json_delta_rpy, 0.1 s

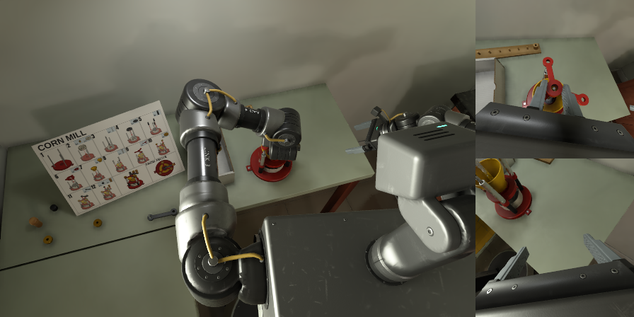R 586 -260 136, 31 54 -79, 87 -50 0, 108. L 569 39 221, 70 -12 -71, -17 -99 0, 29. Base. Camera -38 243 1128, 49 -6 -87, -7 -100 2

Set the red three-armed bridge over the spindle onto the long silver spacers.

{"left": {"position": {"x": 0.4, "y": 0.4, "z": -4.1}, "grip": 0.18}}
